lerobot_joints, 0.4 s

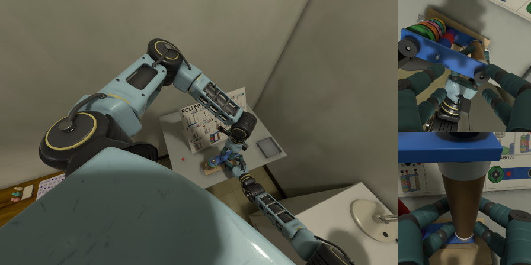R joints 31 14 -92 55 -133 -23 -94, 437 87 71, 48 82 -31, 86 -51 0, 19, tips 19 -18 129, 19 17 130, -19 18 129, -19 -19 129. L joints 89 30 -118 109 76 -63 -101, 399 87 213, 5 -1 -100, 100 -7 5, 49, tips 18 33 131, 19 -32 131, -19 -32 131, -19 33 131. Torso joints 861. Base. Head 39 58. Camera 105 43 787, 41 34 -85, 63 -77 0
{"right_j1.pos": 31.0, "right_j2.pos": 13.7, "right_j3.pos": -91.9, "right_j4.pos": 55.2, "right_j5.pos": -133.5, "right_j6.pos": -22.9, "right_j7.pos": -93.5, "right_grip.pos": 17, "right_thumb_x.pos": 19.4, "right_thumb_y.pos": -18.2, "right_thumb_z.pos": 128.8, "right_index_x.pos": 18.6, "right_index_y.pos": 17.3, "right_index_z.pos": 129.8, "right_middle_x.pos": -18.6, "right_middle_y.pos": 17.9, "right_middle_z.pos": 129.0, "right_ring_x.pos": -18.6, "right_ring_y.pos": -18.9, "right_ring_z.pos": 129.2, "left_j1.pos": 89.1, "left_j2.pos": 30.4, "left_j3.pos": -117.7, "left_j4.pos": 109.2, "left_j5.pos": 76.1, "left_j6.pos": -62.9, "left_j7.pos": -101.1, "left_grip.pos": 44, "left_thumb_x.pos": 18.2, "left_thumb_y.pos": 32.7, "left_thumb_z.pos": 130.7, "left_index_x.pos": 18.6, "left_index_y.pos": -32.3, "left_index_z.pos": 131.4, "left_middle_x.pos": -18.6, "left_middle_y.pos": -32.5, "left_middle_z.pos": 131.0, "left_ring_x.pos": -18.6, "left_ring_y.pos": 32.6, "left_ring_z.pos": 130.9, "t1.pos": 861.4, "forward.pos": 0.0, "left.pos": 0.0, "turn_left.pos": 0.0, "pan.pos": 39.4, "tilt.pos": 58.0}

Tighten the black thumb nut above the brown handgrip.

{"right_j1.pos": 31.0, "right_j2.pos": 13.0, "right_j3.pos": -92.1, "right_j4.pos": 54.1, "right_j5.pos": -133.6, "right_j6.pos": -23.3, "right_j7.pos": -93.2, "right_grip.pos": 4, "right_thumb_x.pos": 19.2, "right_thumb_y.pos": -9.6, "right_thumb_z.pos": 125.8, "right_index_x.pos": 17.6, "right_index_y.pos": 0.3, "right_index_z.pos": 123.3, "right_middle_x.pos": -19.6, "right_middle_y.pos": 0.0, "right_middle_z.pos": 122.0, "right_ring_x.pos": -19.6, "right_ring_y.pos": 1.7, "right_ring_z.pos": 121.2, "left_j1.pos": 88.5, "left_j2.pos": 30.4, "left_j3.pos": -117.5, "left_j4.pos": 112.0, "left_j5.pos": 72.3, "left_j6.pos": -65.9, "left_j7.pos": -77.7, "left_grip.pos": 44, "left_thumb_x.pos": 18.2, "left_thumb_y.pos": 33.0, "left_thumb_z.pos": 130.8, "left_index_x.pos": 18.6, "left_index_y.pos": -32.7, "left_index_z.pos": 131.4, "left_middle_x.pos": -18.6, "left_middle_y.pos": -32.8, "left_middle_z.pos": 131.1, "left_ring_x.pos": -18.6, "left_ring_y.pos": 33.0, "left_ring_z.pos": 130.9, "t1.pos": 860.4, "forward.pos": 0.0, "left.pos": 0.0, "turn_left.pos": 0.0, "pan.pos": 39.3, "tilt.pos": 58.0}
